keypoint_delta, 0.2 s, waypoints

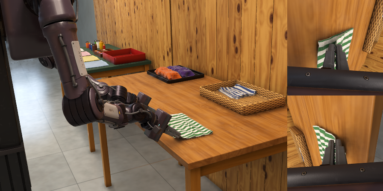R 93 554 1224, 74 59 32, -54 81 -23, 2. L 22 554 1453, 74 58 33, 54 -81 23, 3. Base. Camera 588, -2 30 95, 100 6 0

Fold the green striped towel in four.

R501507500504493501499501499 L502507500503494501498501499 B500500500
